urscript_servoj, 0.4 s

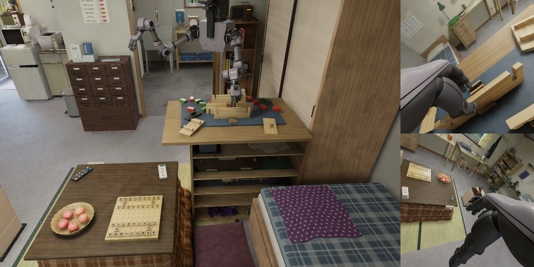R joints 58 26 95 27 -115 2, 593 -424 391, 0 0 -100, 100 0 0, 96, tips 15 -12 123, 26 105 124, 5 106 125, -16 106 122, -40 102 103. L joints 33 26 75 7 -77 27, 613 525 121, 0 -1 -100, -83 -56 1, 32, tips 15 -23 125, 23 -70 125, 5 -70 125, -11 -40 66, -27 -38 59. Torso joints 782. Base. Camera 2129 1309 914, -69 -49 -52, -57 82 -1
servoj([1.0045, 0.4580, 1.6564, 0.4734, -2.0057, 0.0410]) # right
rq_move(0) # right
set_thumb([0.015, -0.012, 0.123]) # right
set_index([0.026, 0.105, 0.124]) # right
set_middle([0.005, 0.106, 0.125]) # right
set_ring([-0.016, 0.106, 0.122]) # right
set_little([-0.040, 0.102, 0.103]) # right
servoj([0.5814, 0.4534, 1.3104, 0.1185, -1.3409, 0.4644]) # left
rq_move(170) # left
set_thumb([0.015, -0.023, 0.125]) # left
set_index([0.023, -0.070, 0.125]) # left
set_middle([0.005, -0.070, 0.125]) # left
set_ring([-0.011, -0.040, 0.066]) # left
set_little([-0.027, -0.038, 0.059]) # left
set_torso([0.782])
set_base([0.000, 0.000, 0.0000])

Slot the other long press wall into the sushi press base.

servoj([1.0049, 0.4584, 1.6558, 0.4744, -2.0058, 0.0414]) # right
servoj([0.5857, 0.4477, 1.2945, 0.1050, -1.3238, 0.4630]) # left
set_index([0.022, -0.070, 0.125]) # left
set_little([-0.027, -0.037, 0.058]) # left
set_base([0.000, 0.000, -0.0001])
